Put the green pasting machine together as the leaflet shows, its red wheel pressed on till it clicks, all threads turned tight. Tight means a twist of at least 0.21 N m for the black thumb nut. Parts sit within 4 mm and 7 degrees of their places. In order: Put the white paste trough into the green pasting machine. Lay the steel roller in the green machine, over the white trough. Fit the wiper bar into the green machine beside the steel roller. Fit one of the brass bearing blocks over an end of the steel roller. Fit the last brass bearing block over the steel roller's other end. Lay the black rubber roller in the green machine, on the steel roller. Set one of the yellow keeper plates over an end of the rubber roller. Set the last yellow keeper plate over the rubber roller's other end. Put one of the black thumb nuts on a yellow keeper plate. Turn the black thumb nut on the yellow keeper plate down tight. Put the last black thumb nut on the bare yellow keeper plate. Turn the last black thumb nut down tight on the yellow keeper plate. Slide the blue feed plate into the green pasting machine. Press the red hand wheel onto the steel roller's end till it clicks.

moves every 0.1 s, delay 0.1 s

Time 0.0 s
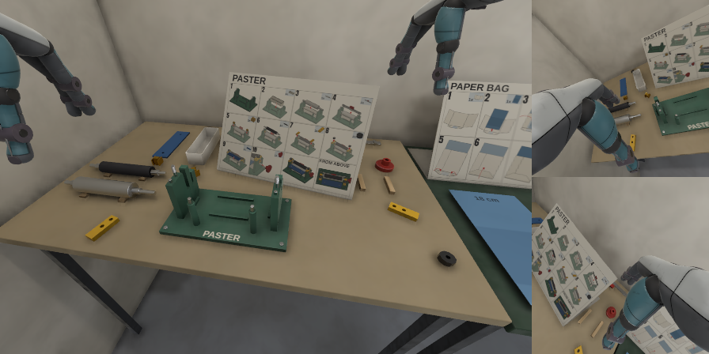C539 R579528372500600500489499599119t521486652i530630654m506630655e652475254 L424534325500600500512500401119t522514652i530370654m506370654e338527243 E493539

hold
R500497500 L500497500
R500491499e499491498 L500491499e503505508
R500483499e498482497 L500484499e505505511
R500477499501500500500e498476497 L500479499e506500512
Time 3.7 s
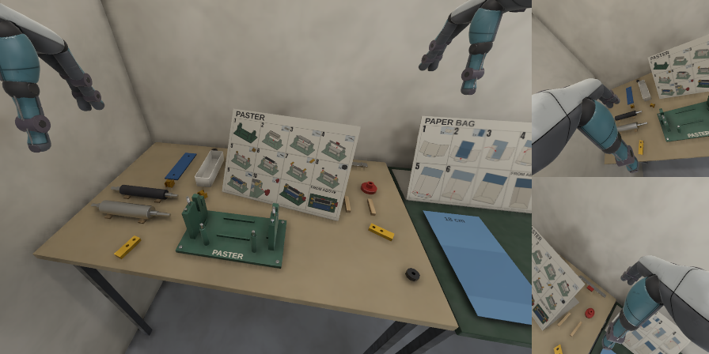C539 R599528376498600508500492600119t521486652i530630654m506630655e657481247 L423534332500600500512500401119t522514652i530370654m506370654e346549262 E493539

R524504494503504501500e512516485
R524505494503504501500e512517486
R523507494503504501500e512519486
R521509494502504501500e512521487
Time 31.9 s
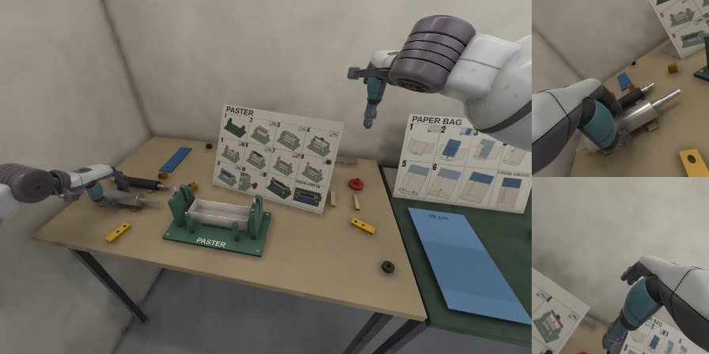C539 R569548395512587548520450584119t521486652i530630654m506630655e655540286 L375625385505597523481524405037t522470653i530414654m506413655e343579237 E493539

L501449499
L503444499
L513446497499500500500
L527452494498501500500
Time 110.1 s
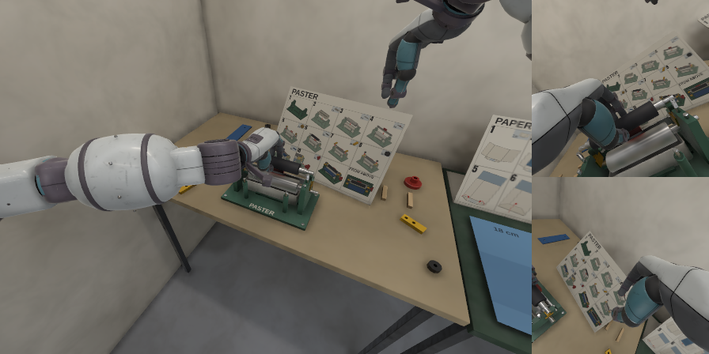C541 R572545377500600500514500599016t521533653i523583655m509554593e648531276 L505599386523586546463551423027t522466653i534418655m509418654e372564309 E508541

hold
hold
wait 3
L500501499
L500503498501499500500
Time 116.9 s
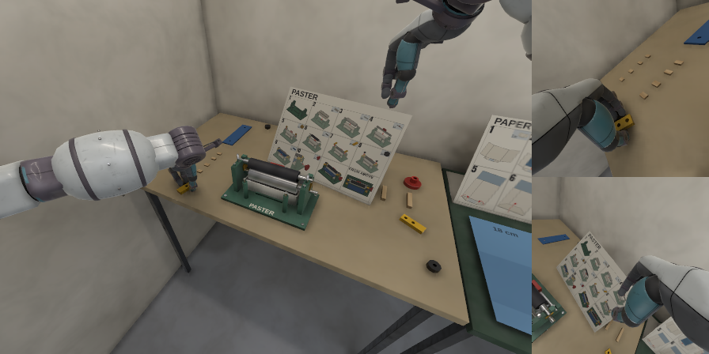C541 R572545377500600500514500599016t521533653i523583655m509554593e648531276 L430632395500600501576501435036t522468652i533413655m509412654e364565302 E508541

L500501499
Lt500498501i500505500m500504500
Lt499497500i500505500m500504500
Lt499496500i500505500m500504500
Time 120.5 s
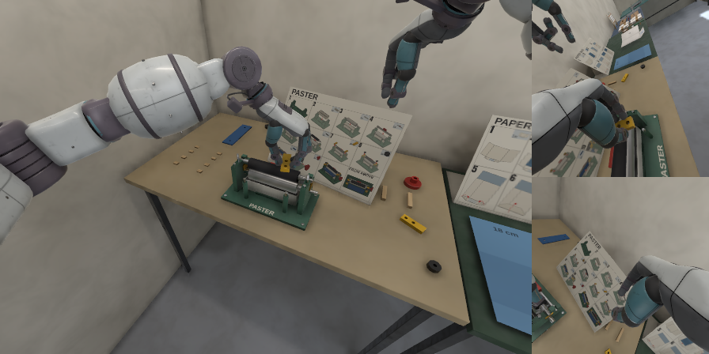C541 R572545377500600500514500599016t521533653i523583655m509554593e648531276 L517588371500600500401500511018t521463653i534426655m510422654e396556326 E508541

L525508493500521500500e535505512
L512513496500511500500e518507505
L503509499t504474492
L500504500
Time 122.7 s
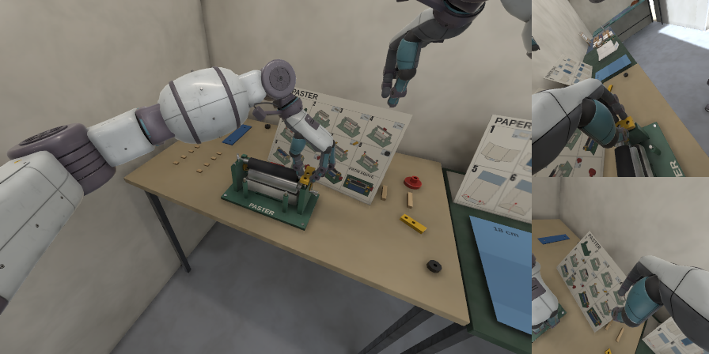C541 R572544377500600500514500599016t521533653i523583655m509554593e648531276 L529596368499600498406499535018t522463653i534426655m510423654e410560332 E508541

L500509500
L500510500
L500507500
L500506500
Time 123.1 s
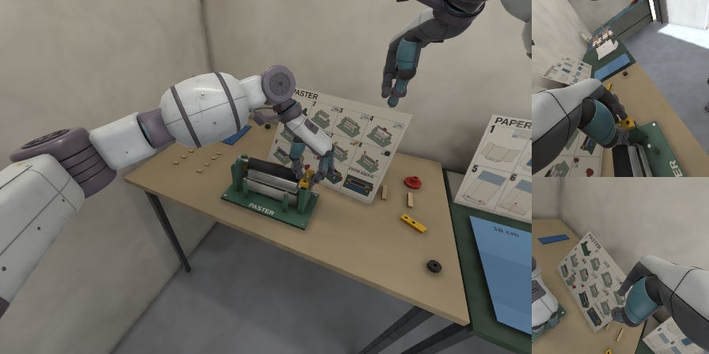C541 R572545377500600500514500599016t521533653i523583655m509554593e648531276 L529599368499600498406499535018t522463653i534426655m510423654e410562331 E508541

L500506500e500499500
hold
hold
hold
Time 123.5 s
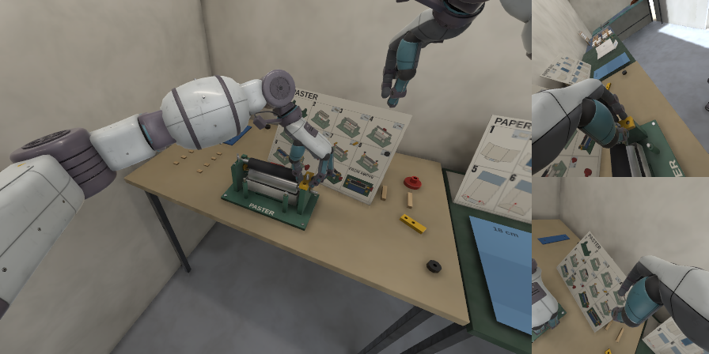C541 R572545377500600500514500599016t521533653i523583655m509554593e648531276 L530601368499600498406499535018t522463653i534425655m510423654e410562331 E508541

hold
Ri500501500 L500500500
Rt500495501i500507501m499500505
Rt499481503i501521503m498507527
Rt500467501i505535501m497535552
Rt500462498i509537498m501565554
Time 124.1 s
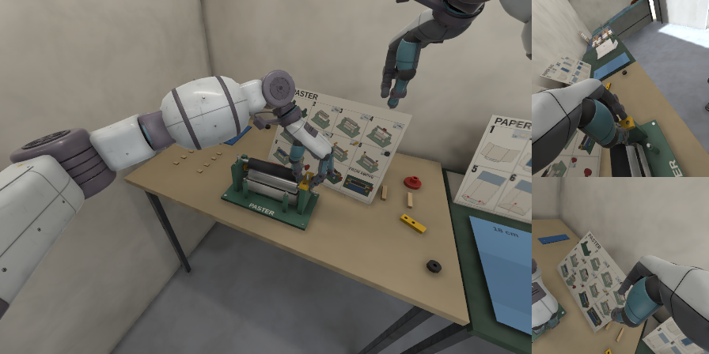C541 R572545377500600500514500599025t521527654i523591656m507554601e648531276 L530601368499600498406499535018t522463653i534425655m510423654e410562331 E508541

Rt501470496i507525496m503562534
Ri506513497m501540510
Rm501521500
Rm500511500
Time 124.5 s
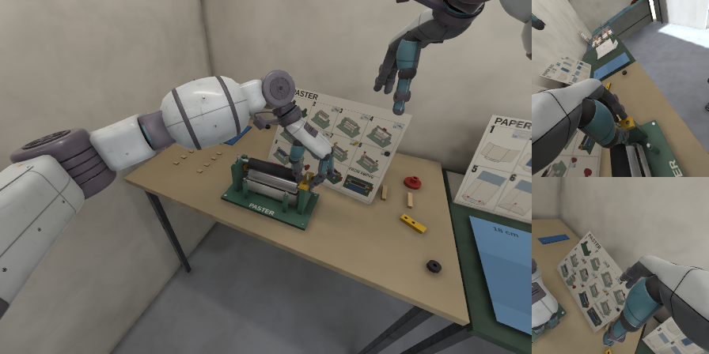C541 R572545377500600500514500599115t522488652i532627655m509619655e648531276 L530601368499600498406499535018t522463653i534425655m510423654e410562331 E508541

hold
R501502499t500506501i500498500m500496500 Lt503480494i499511496m499508496
R506510496500503500500t500510501i500494501m500491500 Lt501493499i500504499m500503499
R513520493500507500500t500512501i500491501m500488500 Lt500501500i500499500m500499500
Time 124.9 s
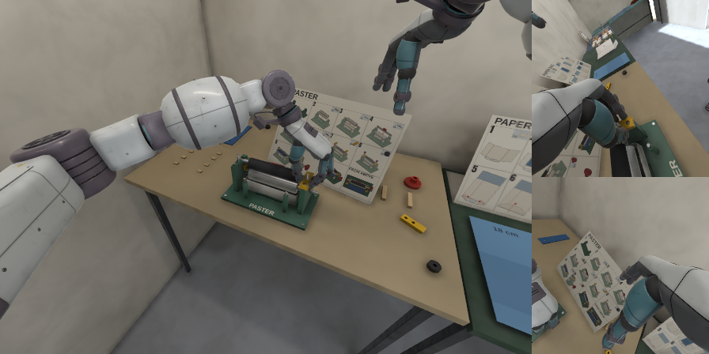C541 R572545377500600500514500599119t522487652i534629654m509629655e648531276 L530601368499600498406499535018t522463653i534425655m510423654e410562331 E508541

R521533488500512500500t499511500i500490500m500489500
R527543484501516500500t499511500i500490500m500489500 Li499499500m500499500
R530550481500518499500t500511500i500490500m500489500e516516475 Lt500500499i499499500m500499500
R532551481500518499500t500511500i500490500m500489500e515515474 Lt500502500i500497500m500497500
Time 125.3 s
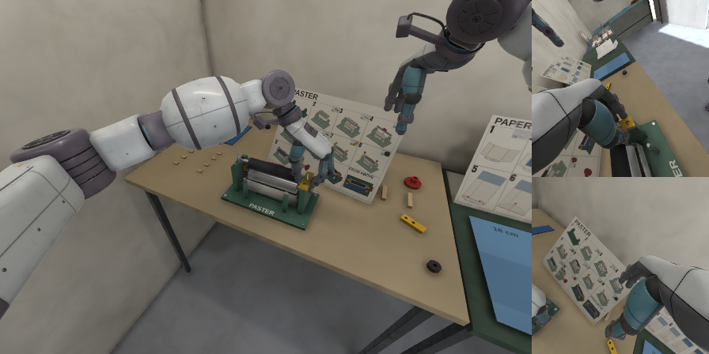C541 R581558372500600501530499595093t521502653i534616655m509615654e653537269 L530601368499600498406500535022t522465654i534423655m510421654e410562331 E508541

R533552481500519499500t500512500i500489500m500489500e514517474 Lt500506500i500491500m500493500
R533553480500519500500t500512500i500489500m500489500e512517475 Li500492499
R532553480500519500500t500510500i500489500m500489500e510517477 Lt500503500i500495500m499497501
R532552481500519499500t500509500i500489500m500488500e508517480 L500499500i500499500
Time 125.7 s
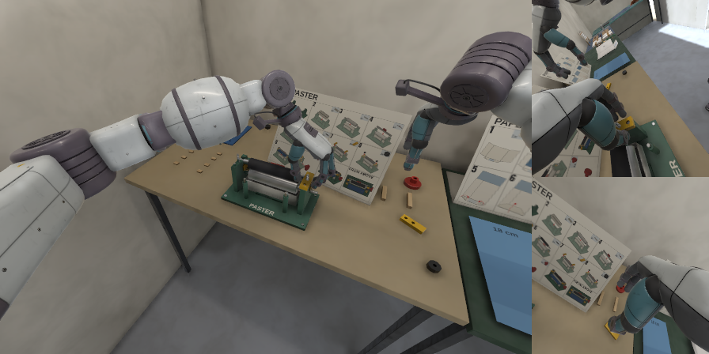C541 R595581364500600501555499583066t521516653i534604655m509601654e659545258 L530602368499600498406500535033t522469653i534416655m510415654e410562331 E508541

R531552482500518499500t500508500i500489500m500495500e507515481 L500489500t500499500
R528552483500516499500t500502500i500495500m500495500e505515484 L500478500m500501500
R521545487500512499500t500502500i500495500m500497500e502513490 L499467500500499500500
R514538491500508499500t500502500 L494463501500496500500
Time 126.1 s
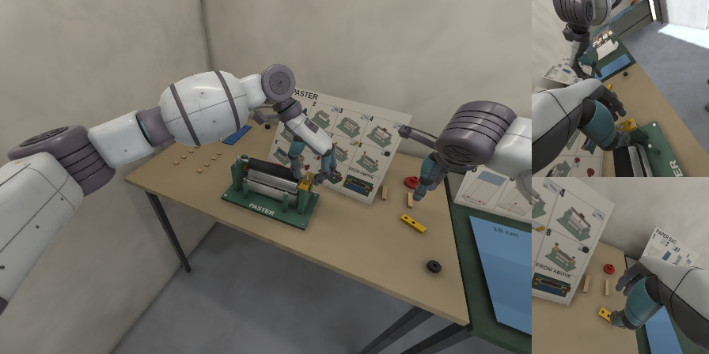C541 R608603357501600502575498566046t521525653i534591655m509591655e662551249 L530597368499600498406500535034t522470653i533415655m509415655e410560332 E508541

R507530496500504500500i500497499 L477462508500488500500
R501524499t500500501i500499500 L459466513500478500500e459481487
R498513500t500501500i500499500 L448469516500472500500e447478480
R498503500500500499500t500507499i500497500m500497499 L445472516500471500500
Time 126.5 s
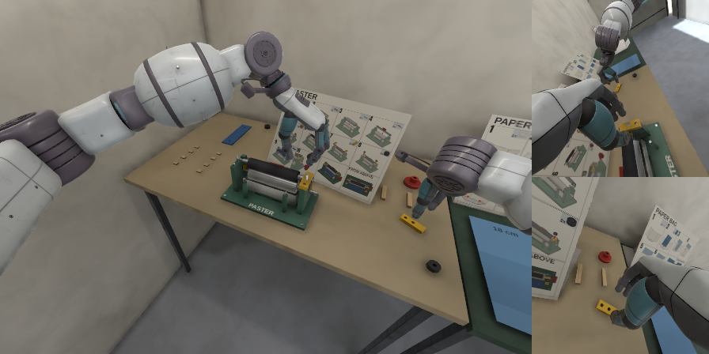C541 R612617354501600501580499560041t521527653i534588654m509588654e662556247 L520581371499600499402499517034t522469653i533415655m509415655e400552329 E508541

Rt500502500i500499500m501500500 L446473516501471500500
Ri500501500m500501500 L447474516501470500500
L446474517500470500500e459481473
Rm500501500 L446474517500471500500e463480473
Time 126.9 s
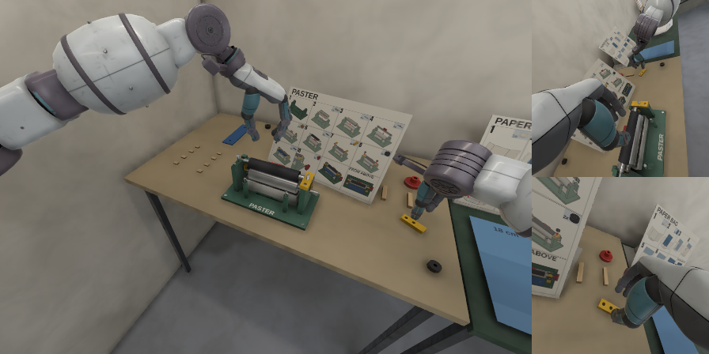C541 R612618354501600501580498560038t521529653i534587654m509588654e662556247 L497569378500600499404499473034t522469653i533415655m509415655e380544319 E508541

L446473517501471501500e467482474
L446475516501470501500e471484475
L446474516500470500500e477485478
L447472517501471500500e480487480
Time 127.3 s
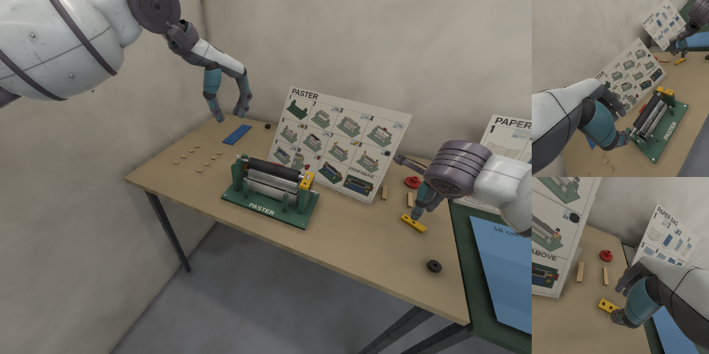C541 R612618354501600501580498560040t521528654i534588655m509589654e662556247 L474558385500600499425499434034t522469653i533415655m509415655e365536307 E508541

L447474517501471501500e484488483
L447476516500470501500e487487485
L449475516501472501500e490487488
Re500500500 L455484514500475501500e492491492
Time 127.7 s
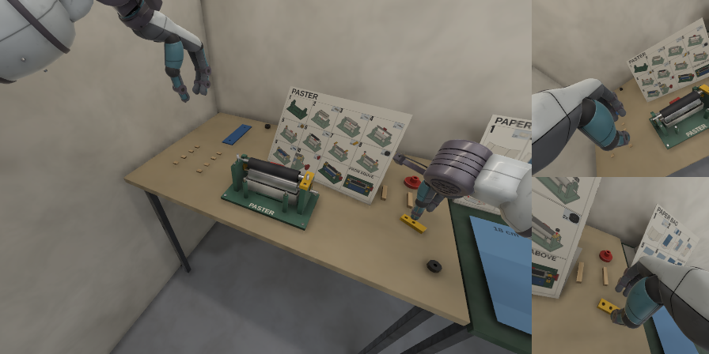C541 R612618354501600502580498560040t521528654i534588655m509589654e662556247 L451547392501600500460500408034t522469653i533415655m509415655e357531299 E508541

L470497510500483501500
L486505506501492501500
L495511502500497502500
hold
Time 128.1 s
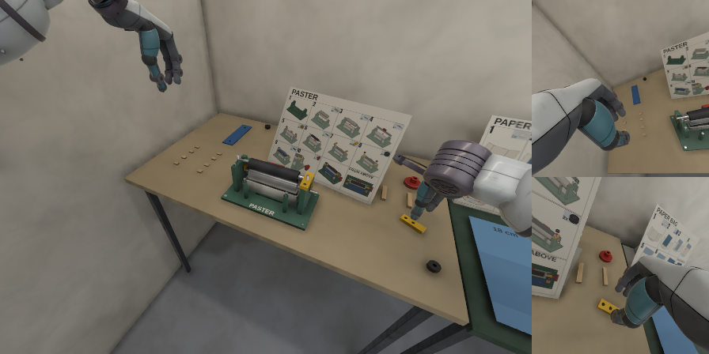C541 R612618354501600501580498560040t521528654i534588655m509589654e662556247 L437544396501600500485500401034t522469653i533415655m509415655e355530296 E508541

L501501500
hold
hold
hold
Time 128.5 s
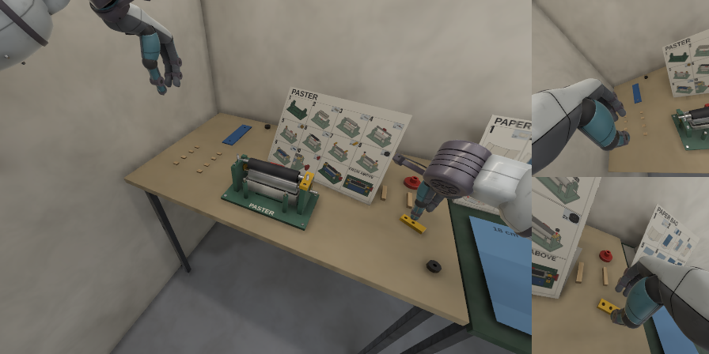C541 R612618354501600501580498560040t521528654i534588655m509589654e662556247 L437545396500600500486500401034t522469653i533415655m509415655e355530296 E508541

R500511500
R500523500
R500529500
R500527501
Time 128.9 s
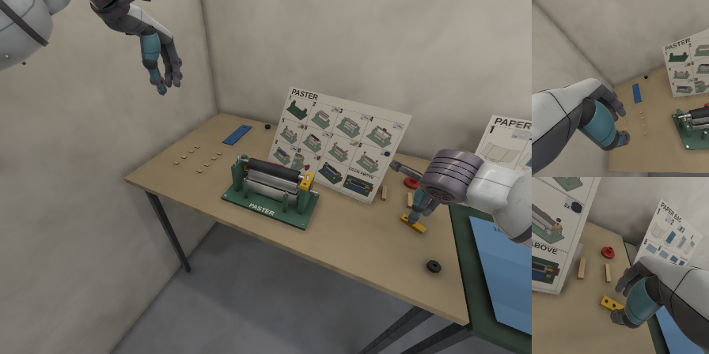C541 R612624355501600501580498560040t521528654i534588655m509589654e662558247 L437545396500600500486500401034t522469653i533415655m509415655e355530296 E508541

R499522500e498505503
R499514500
R500506500
hold
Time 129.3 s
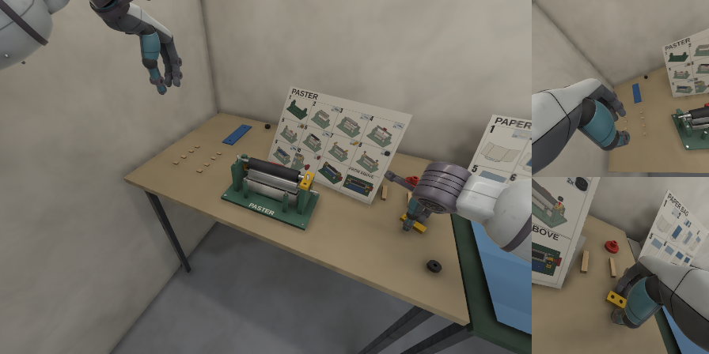C541 R612631355501600501580498560040t521528653i534588655m509589654e661560248 L437545396500600500486500401034t522469653i533415655m509415655e355530296 E508541

Rt501499500
hold
Rt501502500i500498500m500499500
R500503500t501505500i500495500m500495500
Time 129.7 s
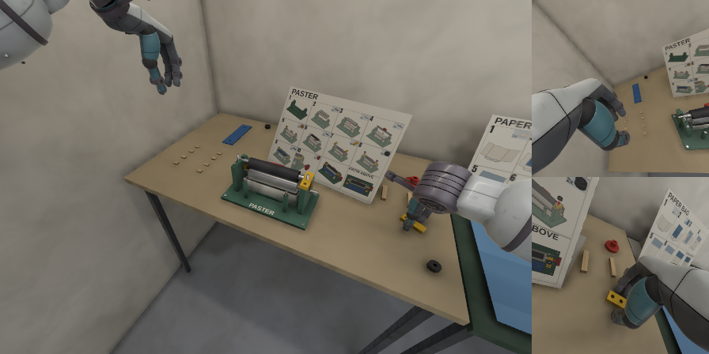C541 R611631355501600501580499560040t521528653i534588655m509589654e661560248 L437545396500600500486500401034t522469653i533415655m509415655e355530296 E508541

R500501500
R501500501t500505500i500495500m500495500
Rt500505500i500495500m500495500
Rt500505500i500495500m500495500
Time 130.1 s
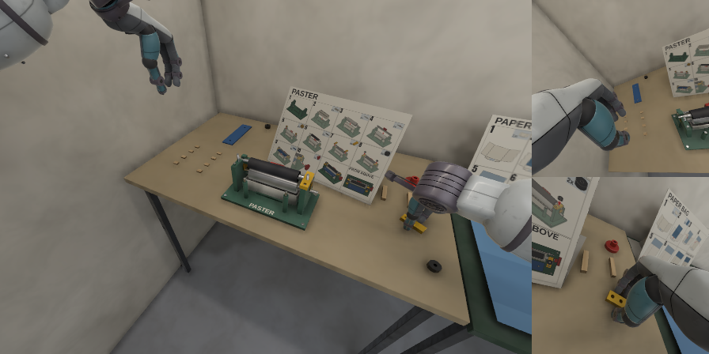C541 R612631355501600501580499560030t521532653i534583655m509583654e661560248 L437545396500600500486500401034t522469653i533415655m509415655e355530296 E508541

Rt500505500i500495500m500495500
Rt500505500i500495500m500495500
Rt500505500i500495500m500495500
R500501500t500505498i500498499m500498499
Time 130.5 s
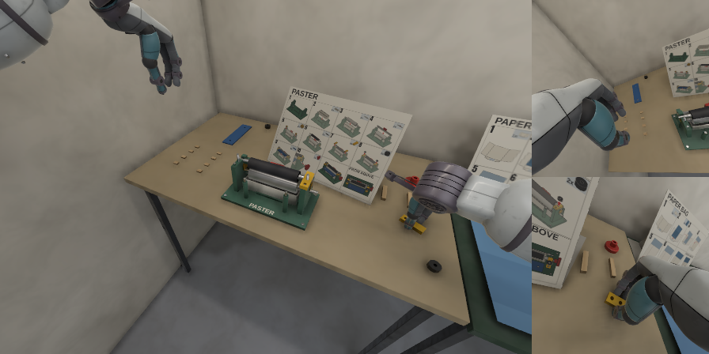C541 R612631355501600501580498560022t521536654i534577655m509578655e661560248 L437545396500600500486500401034t522469653i533415655m509415655e355530296 E508541

Rt501515496i499494498m499495498
R500500500t502524492i498490496m499491495
R500490500t503527491i498488496m499489495
R500479500i498487496m499488495
R500468500
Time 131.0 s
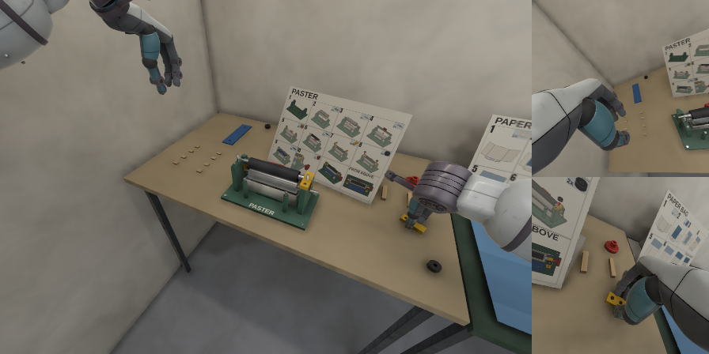C541 R611630355501600501580498560018t521538653i534577654m509577654e661560248 L437545396500600500486500401034t522469653i533415655m509415655e355530296 E508541

R500460500e502486500
R499449501e502481502
R494442503499498500500e501480505 L500500500
R479446507499491500500e498484511
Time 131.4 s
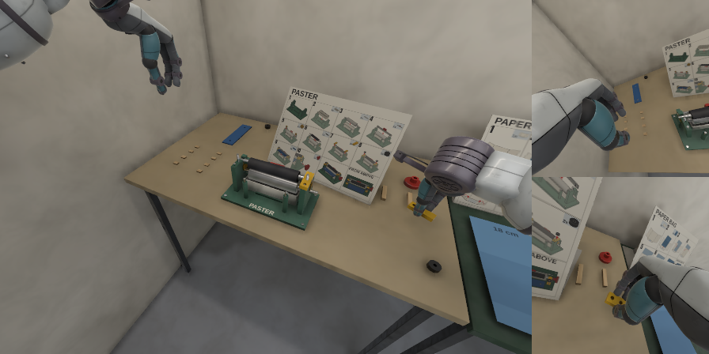C541 R611613355501600502580498560018t521538653i534577655m509577654e662554248 L437545396500600500486500401034t522469653i533415655m509415655e355530296 E508541

R463455511499484500500e494487519
R450470515500478500500e490493524
R442483518500474500500e487497528
R438491518500473501500e485501529
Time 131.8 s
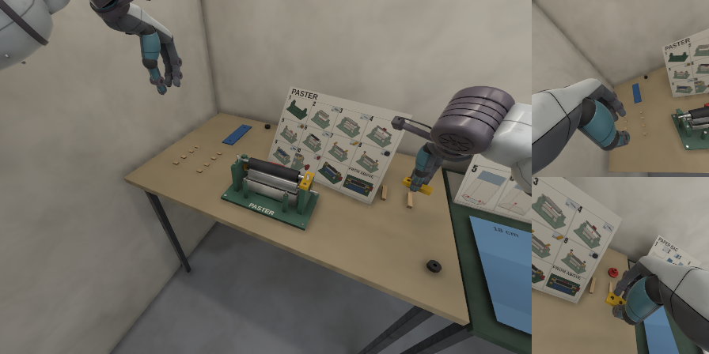C541 R597593359502600501566498575018t521538653i534577655m509577654e660549255 L437545396500600500486500401034t522469653i533415655m509415655e355530296 E508541

R438494518500473501500e483503530
R438494518500473501500e483500530
R438495518500472501500e481499531
R438494519500472501500
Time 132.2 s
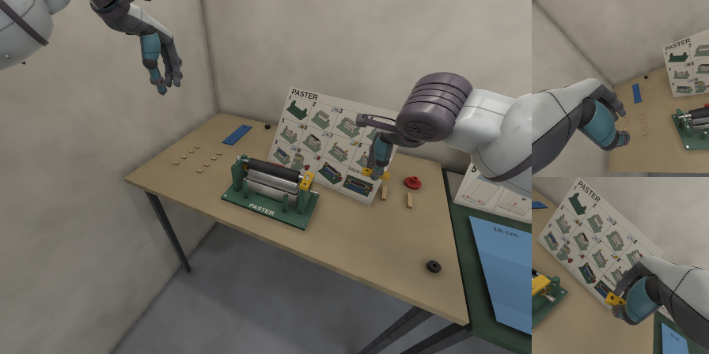C541 R571590366501600501531499595018t521538653i534577655m509577654e653549268 L437545396500600500486500401034t522469653i533415655m509415655e355530296 E508541

R438494519500473502500
R438495518500473502500e474502532
R438495519500472502500e472500532
R438494519501472501500e470500532
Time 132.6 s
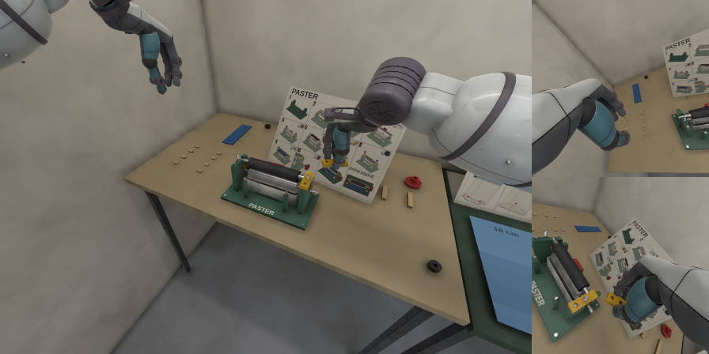C541 R544587374501600500491500600018t521538653i534577655m509577654e642549282 L437545396500600500486500401034t522469653i533415655m509415655e355530296 E508541

R438495519501473501500e466502533
R437495518500473502500e463501533
R437494519500473502500
R438494519501473502500
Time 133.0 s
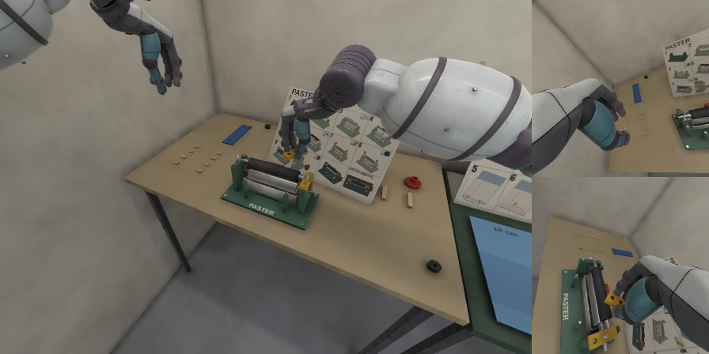C541 R518584381500600500452500587018t521538653i534577655m509577654e627548297 L437545396500600500486500401034t522469653i533415655m509415655e355530296 E508541

R438496519501473501500
R440498518501473501500e447504530
R443501517500475501500e447504526
R457507513500481502500e459505518
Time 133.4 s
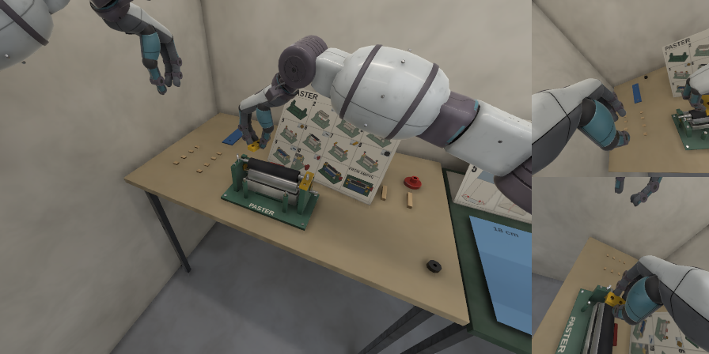C541 R491582389500600501421499561018t521538653i534577655m509577654e606550311 L437545396500600500486500401034t522469653i533415655m509415655e355530296 E508541

R471515508501488501500e472510510
R487519504501494501500e487513503
R497519501
R501513500
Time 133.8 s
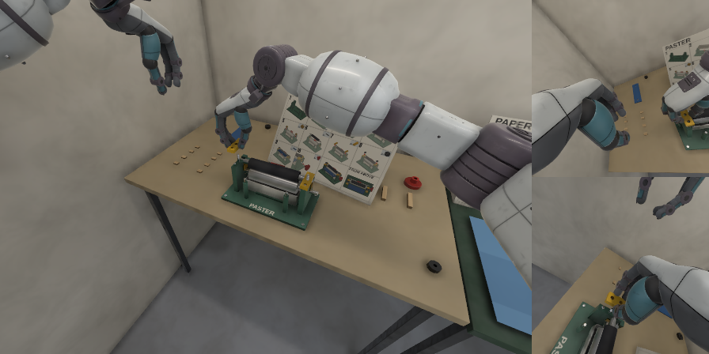C541 R477588393499600500410499543018t521538653i534577655m509577654e592553317 L437545396500600500486500401034t522469653i533415655m509415655e355530296 E508541

hold
hold
hold
hold
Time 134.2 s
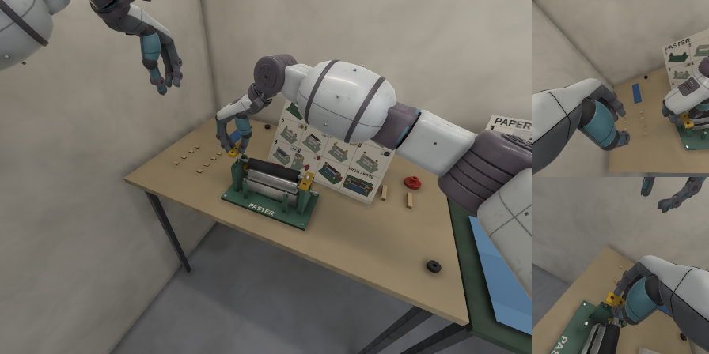C541 R477591393498600501410498543018t521538653i534577655m509577654e592555316 L437545396500600500486500401034t522469653i533415655m509415655e355530296 E508541

R501500500
hold
hold
hold
R501502501
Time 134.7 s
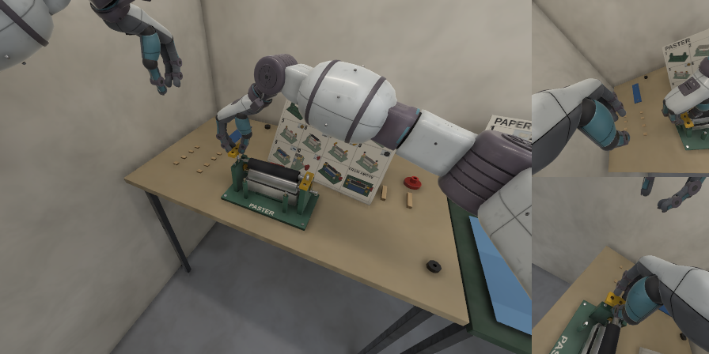C541 R478591393498600501410498544018t521538653i534577655m509577654e592555316 L437545396500600500486500401034t522469653i533415655m509415655e355530296 E508541

R501505502500499500500
R501507502
R500508501
R500509500
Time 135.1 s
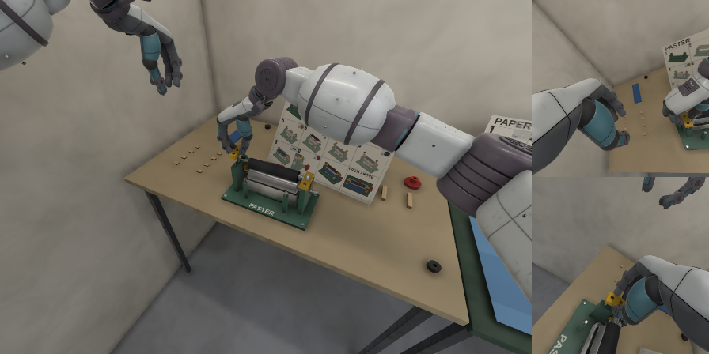C541 R478593394498600501410498543018t521538653i534577655m509577654e592556316 L437545396500600500486500401034t522469653i533415655m509415655e355530296 E508541

R500508500
R500505500t502525492i498486495
R500501500
hold
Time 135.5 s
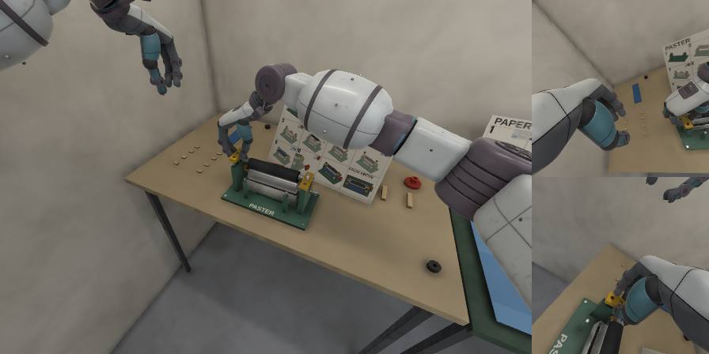C541 R478596394498600501410498543018t521538653i534576654m509577654e592558316 L437545396500600500486500401034t522469653i533415655m509415655e355530296 E508541

hold
R500504500
R500509500
R500510500
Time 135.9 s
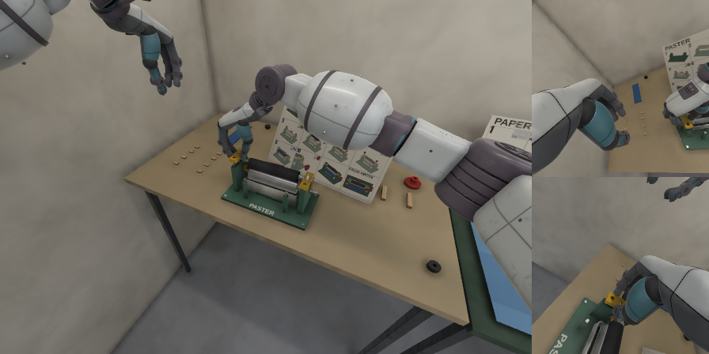C541 R478597394498600501410498543018t521538653i534576654m509577654e592559316 L437545396500600500486500401034t522469653i533415655m509415655e355530296 E508541

R500508500
R500507500
R500507500
hold
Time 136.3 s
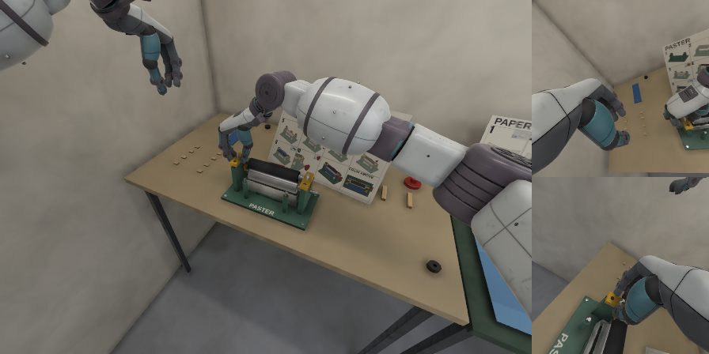C541 R478600394498600501410498543018t521538653i534576654m509577654e592561315 L437545396500600500486500401034t522469653i533415655m509415655e355530296 E508541

hold
hold
Rt502519495i498490497m500491497 L491499501
Rt501506499i499497499m500497499 L481497503
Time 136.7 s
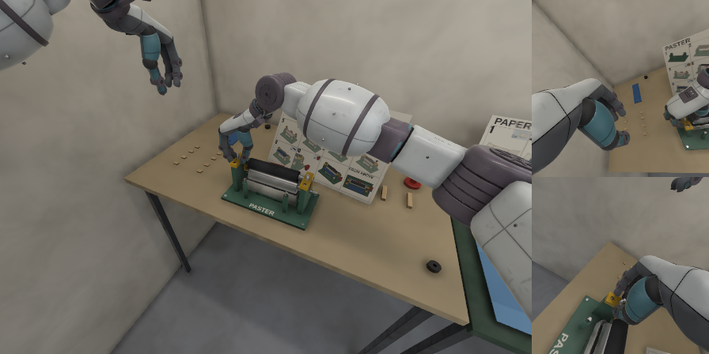C541 R478601394498600501410498543018t521538653i534576654m509577654e592561315 L436545396500600500486500401034t522469653i533415655m509415655e355530296 E508541

Rt500499500i500501500m500501500 L468495505
L460495506
Ri500501500m500501500 L453494506e487499483
Rt500500499m500501500e501498500 L449493507e487498482
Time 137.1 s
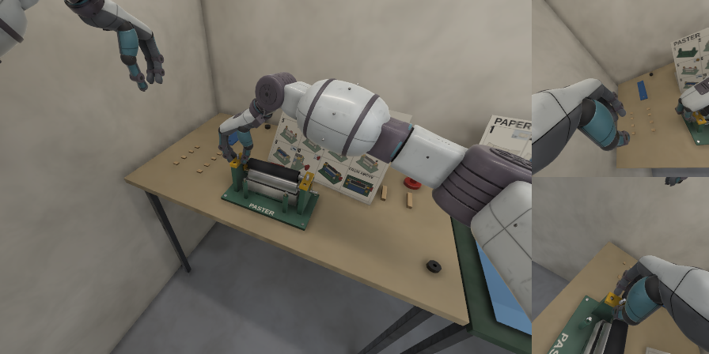C541 R478601394498600501410498543022t521536653i534578655m509579654e592561315 L422543398500600500486500401034t522469653i533415655m509415655e351531292 E508541

Rt500497500i500503500m500503500 L452495507e489500484
Rt500494500i500507500m500507500 L460500506
Rm500505500 L476508504
R500499500t501497500i500504500 L490512502
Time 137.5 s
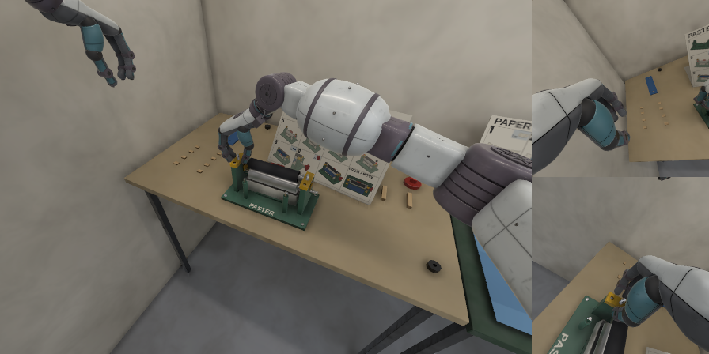C541 R478601394498600501410498543030t521532653i534583655m509583654e592561315 L403542401500600500486500401034t522469653i533415655m509415655e346531285 E508541

R501490500 L498509501
R501478500 L500503500
R500467500
R499460500e499478504
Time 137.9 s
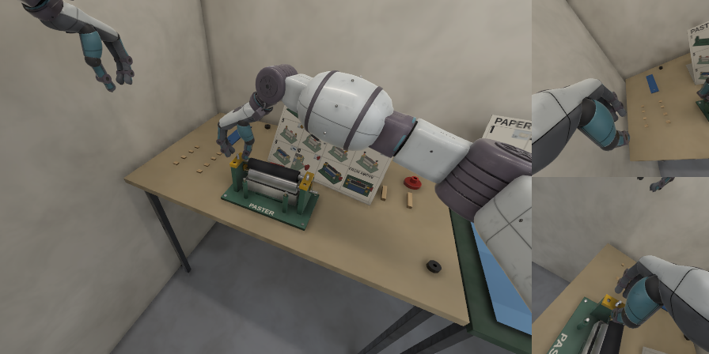C541 R478595394498600501410498543034t521531653i534585655m509585654e592559316 L402545401500600500486500401034t522469653i533415655m509415655e345532283 E508541

R500451501e498472505
R500444501e496469505
R500440500e495467504
R500441499e495467503
